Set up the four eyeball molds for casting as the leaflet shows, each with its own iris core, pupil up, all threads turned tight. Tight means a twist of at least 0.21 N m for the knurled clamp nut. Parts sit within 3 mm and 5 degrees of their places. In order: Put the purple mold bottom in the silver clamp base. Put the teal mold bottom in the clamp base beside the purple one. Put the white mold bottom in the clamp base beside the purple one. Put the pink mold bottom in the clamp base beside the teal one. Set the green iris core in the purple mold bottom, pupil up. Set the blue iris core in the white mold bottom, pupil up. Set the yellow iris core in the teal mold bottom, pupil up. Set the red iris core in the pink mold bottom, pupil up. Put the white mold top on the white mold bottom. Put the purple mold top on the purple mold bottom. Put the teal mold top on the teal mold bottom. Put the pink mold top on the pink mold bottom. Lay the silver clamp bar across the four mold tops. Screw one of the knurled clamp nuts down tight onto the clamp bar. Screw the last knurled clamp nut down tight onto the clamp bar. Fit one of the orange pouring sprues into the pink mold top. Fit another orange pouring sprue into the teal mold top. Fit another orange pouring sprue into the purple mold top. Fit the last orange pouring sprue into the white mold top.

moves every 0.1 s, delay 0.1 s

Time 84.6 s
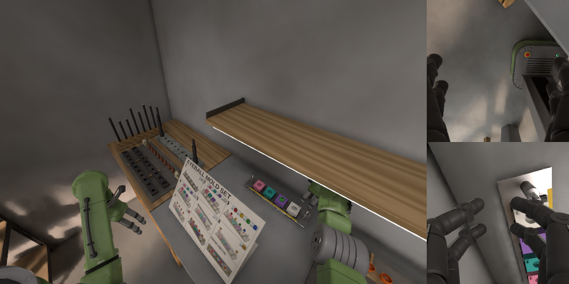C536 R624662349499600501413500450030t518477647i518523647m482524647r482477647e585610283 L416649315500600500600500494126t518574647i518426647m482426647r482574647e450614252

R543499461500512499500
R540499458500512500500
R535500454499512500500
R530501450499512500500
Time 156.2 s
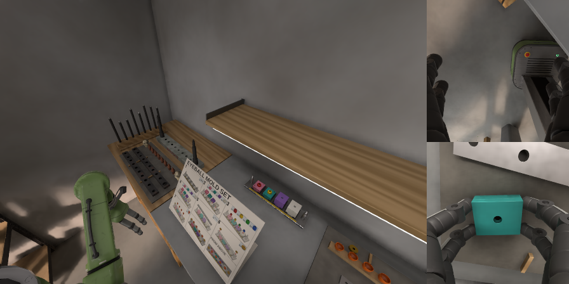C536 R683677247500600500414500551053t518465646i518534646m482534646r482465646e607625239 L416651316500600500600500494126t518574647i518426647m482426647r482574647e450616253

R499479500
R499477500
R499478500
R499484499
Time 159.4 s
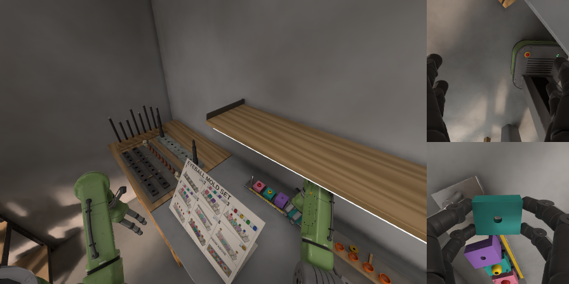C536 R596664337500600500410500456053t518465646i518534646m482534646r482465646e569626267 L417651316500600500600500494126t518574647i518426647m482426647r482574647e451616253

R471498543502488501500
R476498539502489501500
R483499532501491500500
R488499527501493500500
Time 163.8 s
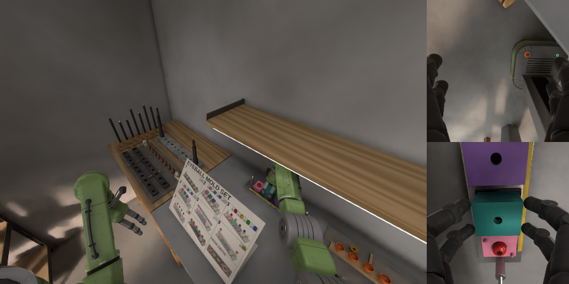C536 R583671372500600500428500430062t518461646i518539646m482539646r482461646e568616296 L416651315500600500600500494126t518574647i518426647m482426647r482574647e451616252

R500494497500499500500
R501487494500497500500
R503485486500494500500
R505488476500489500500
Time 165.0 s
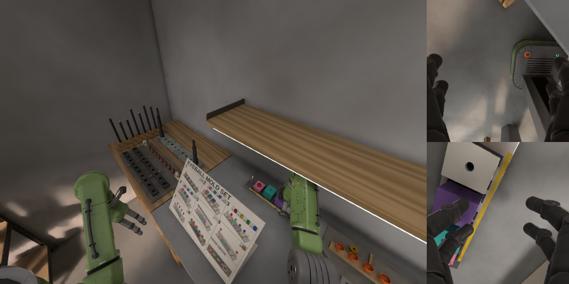C536 R589664344500600501472501404066t518459646i518541646m482541646r482459646e568622274 L417651316500600500600500494126t518574647i518426647m482426647r482574647e451616253

R503499487499494500500
R502499494499497500500
hold
hold
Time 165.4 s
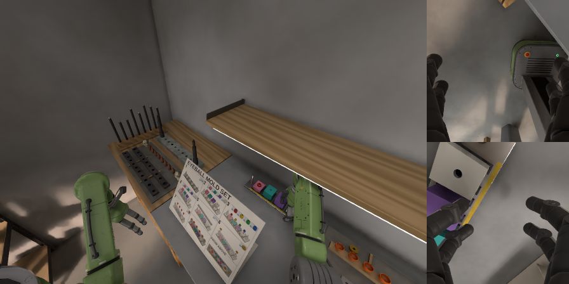C536 R591664340500600500480500402066t518459647i518541646m482541646r482459646e567623269 L417651316500600500600500494126t518574647i518426647m482426647r482574647e451616253

B500501499
B496505490
B490513474
B484523456
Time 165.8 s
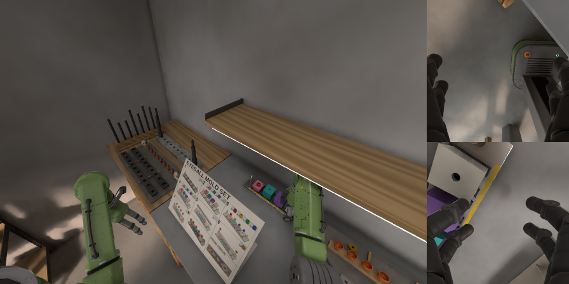C537 R590664339500600499479499402066t518459646i518541646m482541646r482459646e566622268 L416651315500600500600500494126t518574647i518426647m482426647r482574647e449616251

R497497496 B479530443
B476534436
B476534436
B479532440
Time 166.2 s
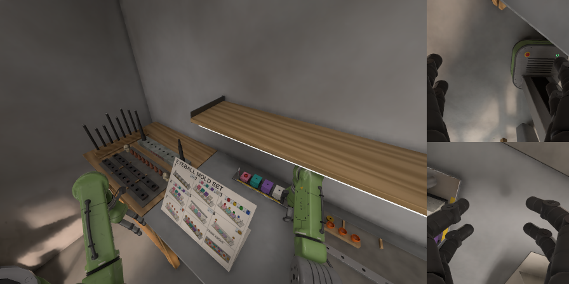C536 R591663340500600500479500402066t518459646i518541646m482541646r482459646e567622270 L416651316500600500600500494126t518574647i518426647m482426647r482574647e451616253

B483525451
B489516468
hold
hold
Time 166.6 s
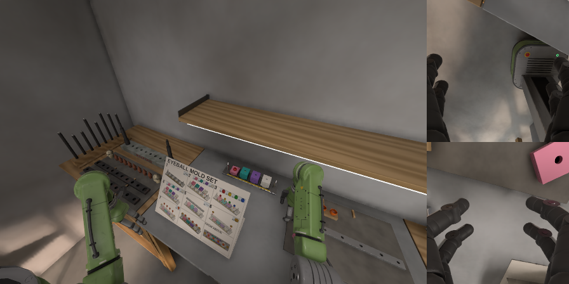C536 R591663340501600500479500402066t518459646i518541646m482541646r482459646e569622270 L417651316500600500600500494126t518574647i518426647m482426647r482574647e452616254

hold
hold
hold
hold
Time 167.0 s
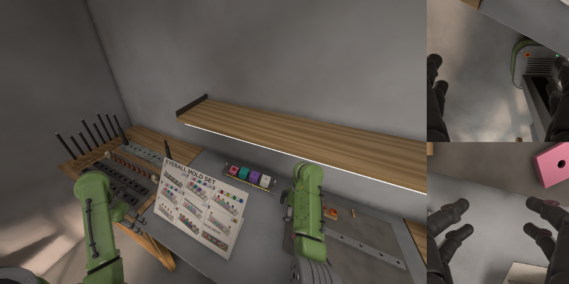C536 R590664340500600500479500402066t518459646i518541646m482541646r482459646e566622269 L416651316500600500600500494126t518574647i518426647m482426647r482574647e450616252

hold
hold
hold
R501500499
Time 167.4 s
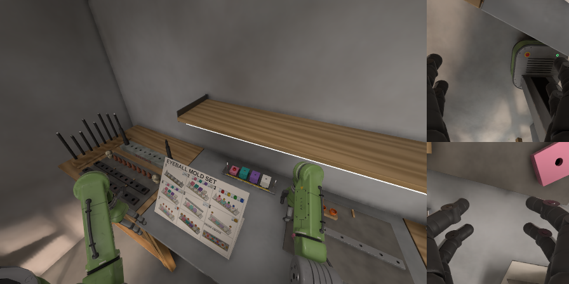C536 R591664340500600500479500402066t518459646i518541646m482541646r482459646e568622270 L417651316500600500600500494126t518574647i518426647m482426647r482574647e451616253

R503500493500497500500
R505500486500493500500
R508501478500489500500
R510502472500486500500
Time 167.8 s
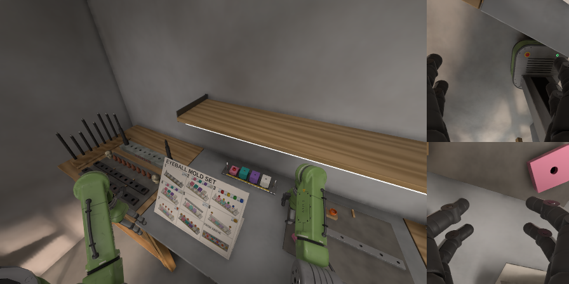C536 R592664336500600500486500401066t518459646i518541646m482541646r482459646e567623267 L416651316500600500600500494126t518574647i518426647m482426647r482574647e451616252

R512504467500484500500
R513504466500483500500
R513503468500483500500
R511503472499485500500
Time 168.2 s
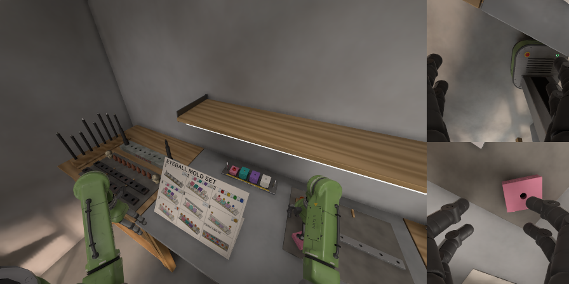C536 R598666322500600501512501401066t518459646i518541646m482541646r482459646e565624255 L416651316500600500600500494126t518574647i518426647m482426647r482574647e451616253

R508502479499489500500
R506502485499492500500
R503501492
hold
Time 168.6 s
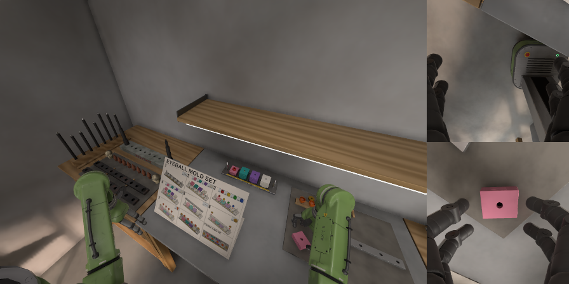C536 R601667316500600500524500403066t518459646i518541646m482541646r482459646e565623251 L417651316500600500600500494126t518574647i518426647m482426647r482574647e451616253

R500499499
hold
R500501499
R499507499
R499514499
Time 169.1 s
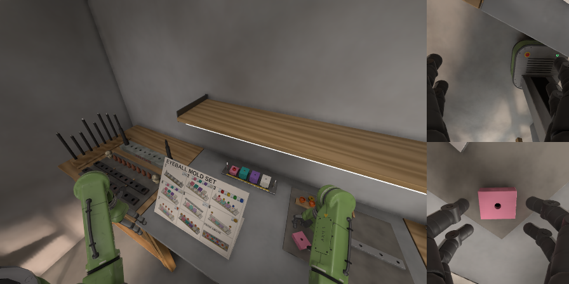C536 R601667315500600500524500403066t518459646i518541646m482541646r482459646e565623250 L417651316500600500600500494126t518574647i518426647m482426647r482574647e451616253

R499518499
R500519499
R500517499501501500500
R500513499
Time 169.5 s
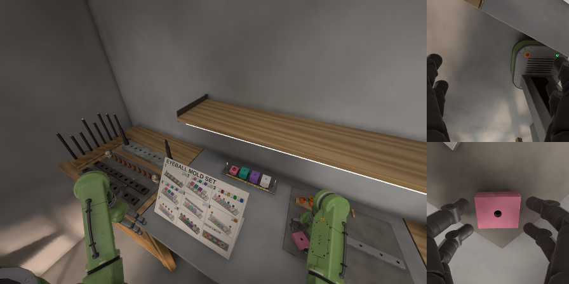C536 R600675315500600499524500403066t518459646i518541646m482541646r482459646e564627250 L417651316500600500600500494126t518574647i518426647m482426647r482574647e451616253

R500507499
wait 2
Rt500503500i500497500m500497500r500503500
Rt500505500i500495500m500495500r500505500
Rt500505500
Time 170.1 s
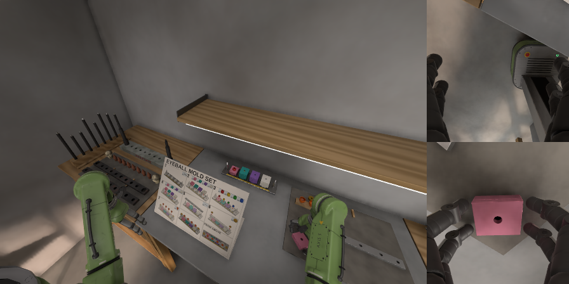C536 R600677316500600500523500403064t518460647i518540646m482540646r482460646e564629249 L417651316500600500600500494126t518574647i518426647m482426647r482574647e451616253

Rt500505500i500495500m500495500r500505500
Rt500501500i500498500m500498500r500501500
Rt500507499i500489499m500489499r500511499
Rt500516497i500478495m500478495r500522495
Rt500521495i500471492m500471492r500530492
Rt500518495i500475493m500475493r500525493
Rt500514496i500479495m500480495r500520495
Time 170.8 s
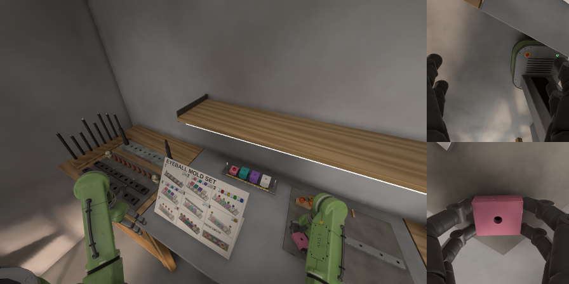C536 R600677315500600500523500403052t518466646i518534646m482534646r482466646e564629249 L417651316500600500600500494126t518574647i518426647m482426647r482574647e451616253

R500500499t500511498i500483497m500484497r500516497
Rt500509498i500486497m500486497r500514497
Rt500508499i500487498m500487498r500512498
Ri500488498m500488498
R500499499r500512498
R499493499
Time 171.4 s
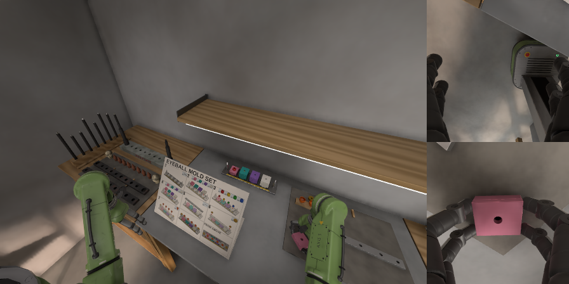C536 R600677316500600500523500403053t518465646i518535646m482535646r482466646e564629249 L417651316500600500600500494126t518574647i518426647m482426647r482574647e451616253

R500486499
R500480499
R500477499
R499480499
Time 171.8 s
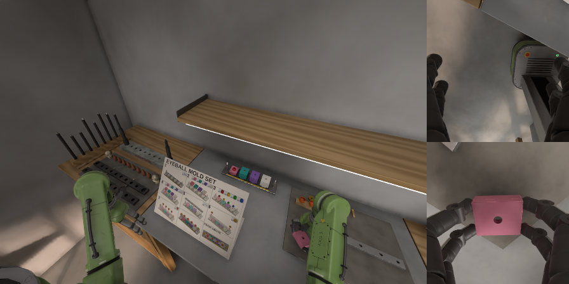C536 R600673315500600501523501403053t518465646i518535646m482535646r482465646e564627249 L416651316500600500600500494126t518574647i518426647m482426647r482574647e451616253

R500484499
R500491499
hold
hold
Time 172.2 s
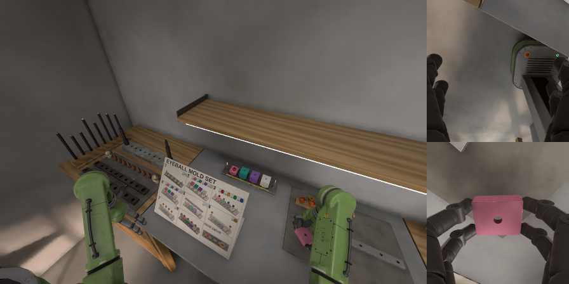C536 R600666315500600501523501403053t518465646i518535646m482535646r482465646e564623250 L417651316500600500600500494126t518574647i518426647m482426647r482574647e451616253

hold
B501500501
B507497504
B519492511
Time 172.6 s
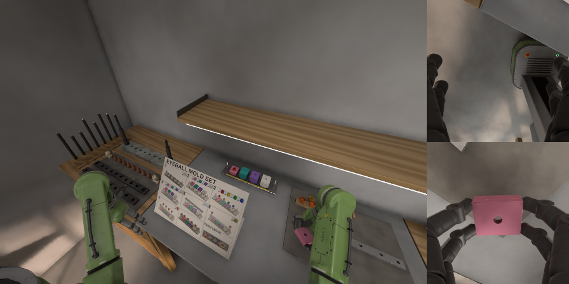C536 R600666316500600500523500403053t518465646i518535646m482535646r482465646e564624250 L417651316500600500600500494126t518574647i518426647m482426647r482574647e451616253

B532486518
B543481524
B549479528
B552478530
